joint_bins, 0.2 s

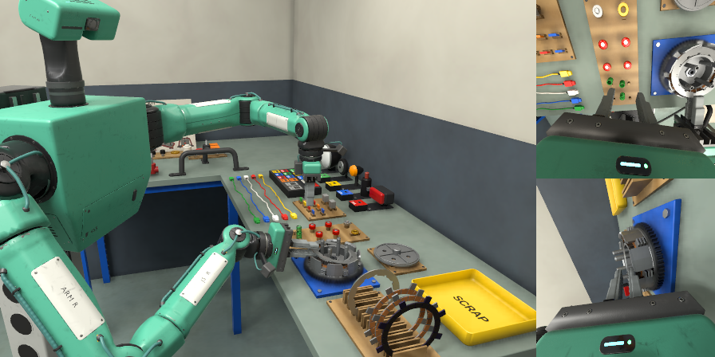R joints 37 9 -70 104 -21 -55 149, 583 161 79, 84 50 -22, -19 -11 -98, 11. L joints 91 63 -91 110 91 -90 63, 542 341 145, 0 0 -100, 27 -96 0, 40. Torso joints 640. Base. Camera 714 -750 585, -25 91 -33, 97 26 0

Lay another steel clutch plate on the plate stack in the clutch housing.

128 128 128 127 129 128 127 27 128 128 128 128 128 128 128 92 128 128 128 128
